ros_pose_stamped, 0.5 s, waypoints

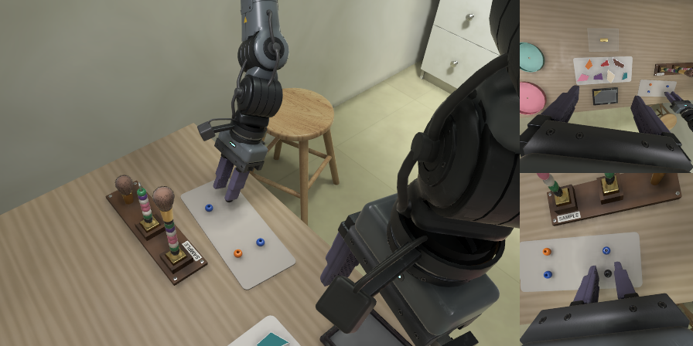R 226 -362 44, 38 -14 -91, -35 -94 0, 30. L 536 14 375, 4 -17 -98, -53 -84 12, 94. Base. Camera 753 34 759, -60 -36 -71, -52 86 0
right_pose: {position: {x: 0.2257, y: -0.3620, z: 0.0442}, orientation: {x: 0.963, y: -0.173, z: 0.203, w: 0.038}}
right_gripper: {position: 0.0299}
left_pose: {position: {x: 0.5355, y: 0.0139, z: 0.3748}, orientation: {x: 0.958, y: -0.273, z: 0.043, w: 0.076}}
left_gripper: {position: 0.0940}
base: {forward: 0.0000, left: 0.0000, turn_left: 0.000}

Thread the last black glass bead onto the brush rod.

right_pose: {position: {x: 0.2257, y: -0.3623, z: 0.0207}, orientation: {x: 0.963, y: -0.173, z: 0.203, w: 0.037}}
left_pose: {position: {x: 0.5356, y: 0.0140, z: 0.3748}, orientation: {x: 0.958, y: -0.273, z: 0.043, w: 0.076}}
base: {forward: -0.0001, left: 0.0001, turn_left: 0.000}
